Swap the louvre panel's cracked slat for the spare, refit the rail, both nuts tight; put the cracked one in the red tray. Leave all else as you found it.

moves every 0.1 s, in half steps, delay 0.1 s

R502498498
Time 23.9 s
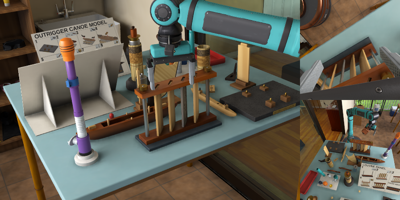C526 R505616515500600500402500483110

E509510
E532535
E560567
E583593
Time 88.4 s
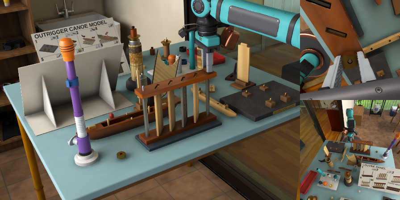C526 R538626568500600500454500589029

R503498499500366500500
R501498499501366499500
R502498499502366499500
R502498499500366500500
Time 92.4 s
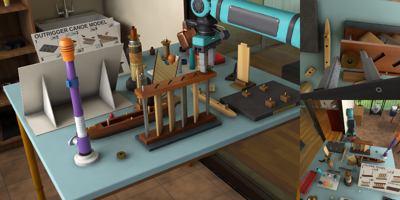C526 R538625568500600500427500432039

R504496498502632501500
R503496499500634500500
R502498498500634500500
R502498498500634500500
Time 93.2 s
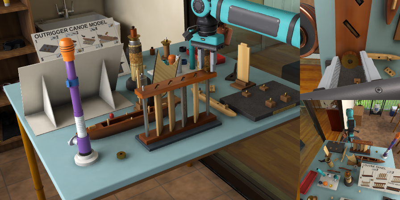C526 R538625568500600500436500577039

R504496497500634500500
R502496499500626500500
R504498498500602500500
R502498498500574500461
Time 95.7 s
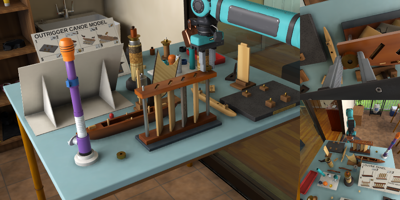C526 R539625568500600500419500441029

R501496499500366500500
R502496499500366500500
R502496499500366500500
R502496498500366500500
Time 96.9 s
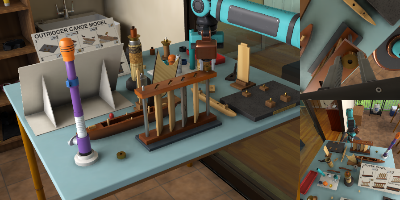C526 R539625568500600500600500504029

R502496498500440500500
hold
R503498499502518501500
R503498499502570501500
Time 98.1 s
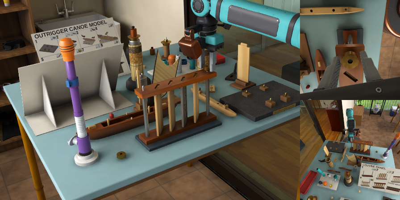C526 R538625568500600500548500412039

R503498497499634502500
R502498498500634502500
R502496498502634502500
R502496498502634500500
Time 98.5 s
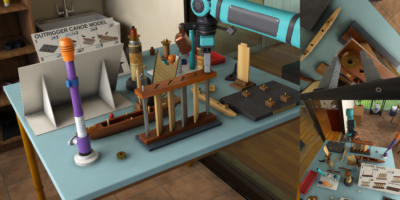C526 R539625568500600500469500405039

R501496497500634500500
R502498499500634500500
R504498498500634500500
R504498498502632501500
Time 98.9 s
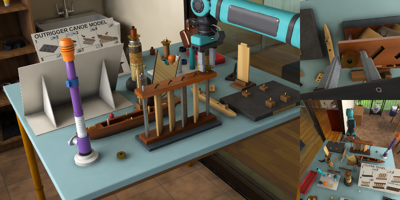C526 R538625568500600500410500457039

R503498497502632501500
R502496498500634500500
R502498498500634500500
R502498499500634500500
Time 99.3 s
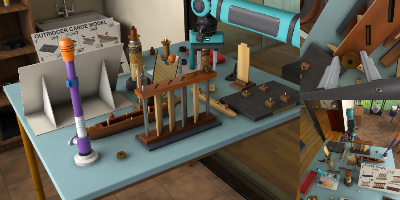C526 R539625568500600500407500536039

R502498499500634500500
R503496498500634500500
R501496498500634500500
R504496497500634500500
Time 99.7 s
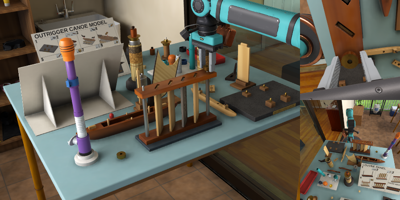C526 R538625568500600500462500593039

R502498499500626500500
R502498498500602500500
R502498498500574500461
R502498499501540502500
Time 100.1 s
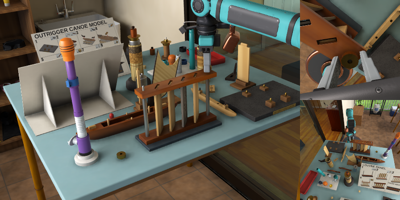C526 R538625568500600500527500596039

R504498499501518502500
hold
hold
hold
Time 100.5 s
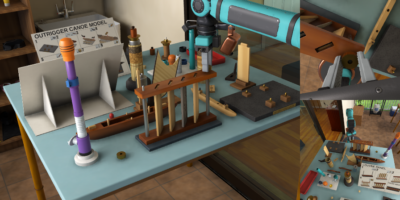C526 R538625568500600500544500590029

R504496498500454500500
R504496498500408500500
R504496498500376500500
R503496497500368500500
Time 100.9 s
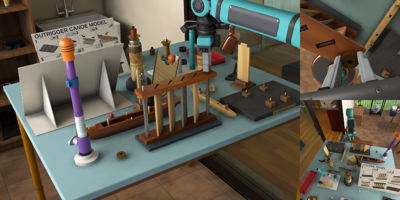C526 R538625568500600500522500598029

R504496498500368500500
R502496498500366500500
R503496499501366498500
R503496499501366498500
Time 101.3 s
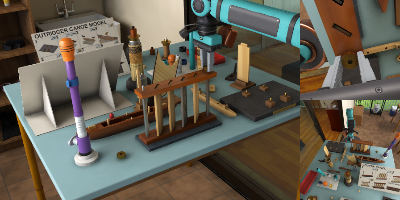C526 R538625568500600500445500584029

R503496500501366499500
R503496501500366500500
R502496499500366500500
R502496500500366500500
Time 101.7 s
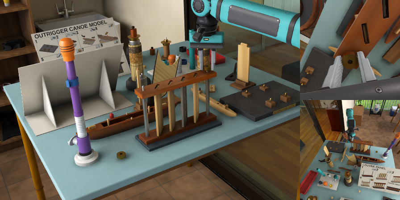C526 R538625568500600500402500518029

R502496500502366500500
R502496499500368500500
R503496499500368500500
R503496500501366498500
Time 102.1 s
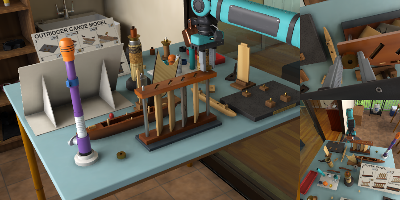C526 R539625568500600500420500441029

R501494499501366499500
R502494499502366499500
R502494499500366500500
R502494500500366500500
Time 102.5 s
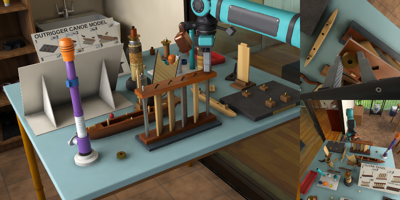C526 R539625568500600500488500401029

R502492498500366500500
R501492498500366500500
R501492498500366500500
R501494498500368500500
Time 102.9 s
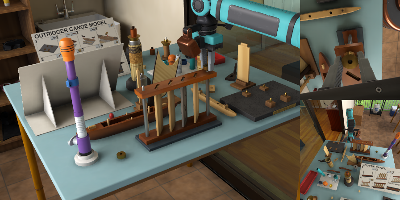C526 R539624568500600500564500423029

R503496497500388500500
R504496498500414500500
R504496499500448500500
R502496500500474500500
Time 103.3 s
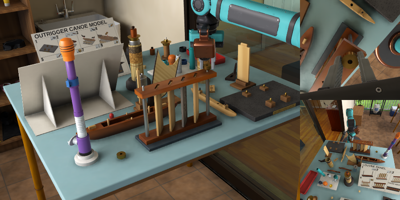C526 R539624568500600500599500487029

hold
hold
hold
R504484498
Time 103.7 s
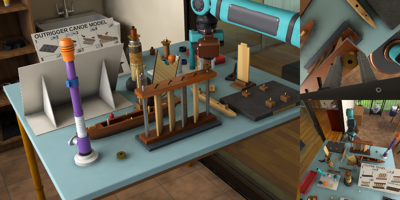C526 R538624568500600500600500494029

R504470498
R504460498
R504458496
R510460495500504500500
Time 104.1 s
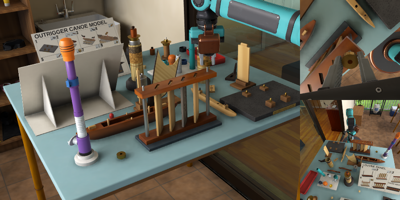C526 R539619568500600500600500493029

R523468490500510500500
R557496480500522500500
R590530468500536500500
R612556462500548500500
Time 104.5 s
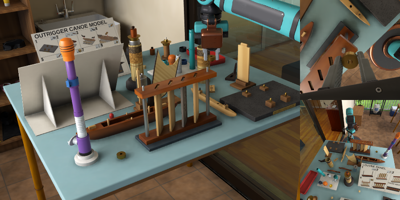C526 R544616566500600500599500485029

R617572460500552500500
R606588464500556500500
R591606468500556500500
R568620476500556500500
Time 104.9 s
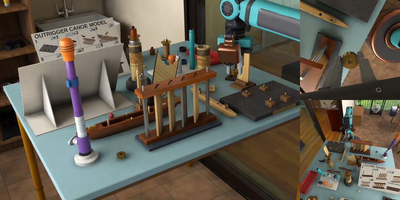C526 R563630560500600500589500455029

R550632483500554500500
R537638487502554499500
R530638489502552499500
R523626489500542500500
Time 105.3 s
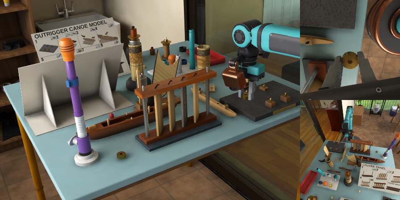C526 R572657557500600500566500425029

R516612491501530501500
R509588495
R505564496
R501538498
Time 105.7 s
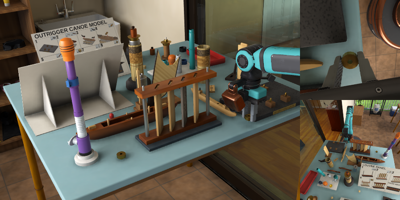C526 R575674556500600501556500417029

R501522498500500500500
hold
hold
hold
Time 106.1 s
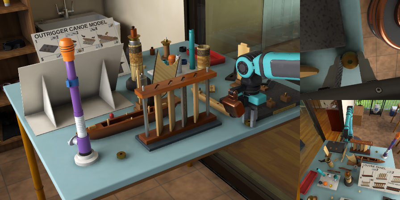C526 R575677556500600500556500417029

hold
R500498500500500500517
hold
hold
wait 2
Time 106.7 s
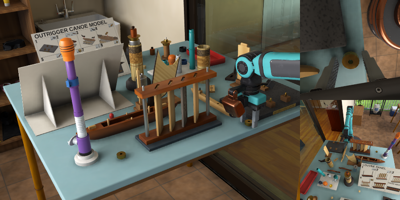C526 R574677556500600500556500417046

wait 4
R499500497
hold
hold
hold
R501474498
R498446496501500503506
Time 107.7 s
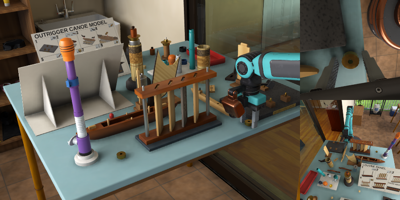C526 R574677556500600500556500417046

R488412485504502515500
R475392469510502528508
R463378454514502543500
R454374443517502554508
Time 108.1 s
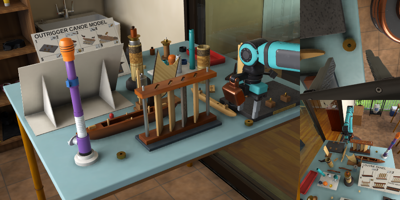C526 R571663553490599504555509417060

R444374442517504559500
R433376446513504558505
R417382459505502550500
R403392477495500541500
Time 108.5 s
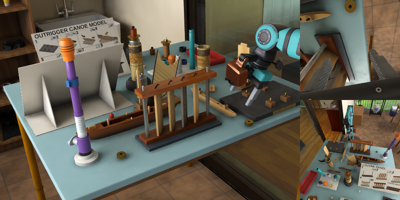C526 R561641543458590513546533417073

R389410499483498527500
R379428516472496515500
R373442531466494506500
R373454538462492500503
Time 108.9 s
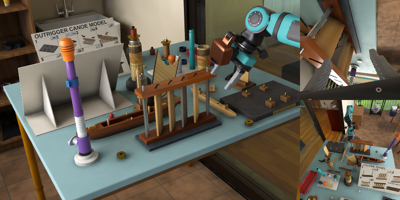C526 R540624544445584501542529414073

R375458542460492496500
R379462541461492494500
R400468535467494495500
R424476526475494496500
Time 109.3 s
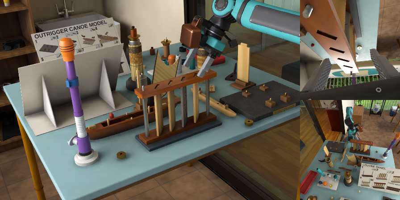C526 R521618550448584482546510412076

R454482514485496499500
R476488507491498500500
hold
hold
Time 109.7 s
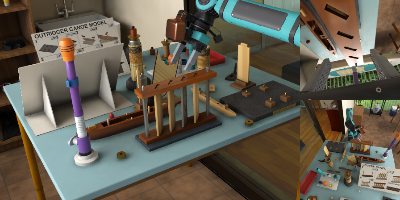C526 R513615553450582473548501412076

R500500500
hold
hold
R494514494
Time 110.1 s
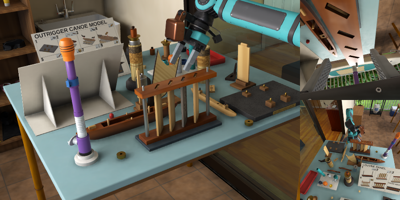C526 R512616554450582473548500412076

R486532488
R481548485
R480552487
R487548491
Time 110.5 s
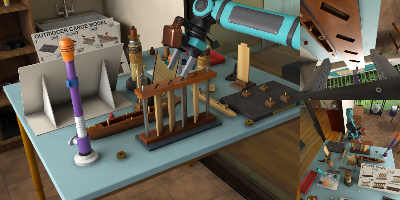C526 R509623552450582473548500412076

R494540494
R500526496
R502514496
hold
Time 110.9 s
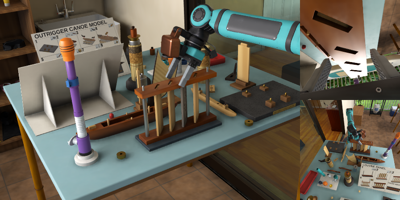C526 R508629551450582473548500412076

R503500499
hold
R503498499500500500460
R503498499500500500460
R501498498500500500460
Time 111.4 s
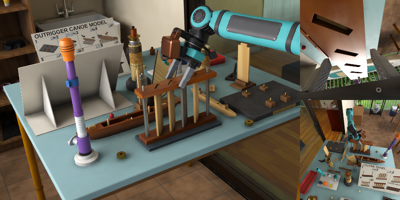C526 R508629551450582473548500412057

R502498501499500502490
R502498501499500502490
R502498501500500500490
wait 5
R503480499
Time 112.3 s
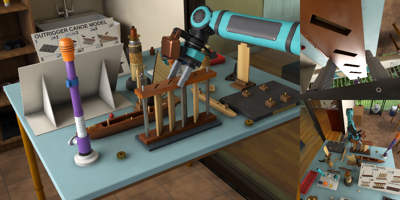C526 R508629551450582473548500412055

R503464499
R501448498
R501444498
R501442498
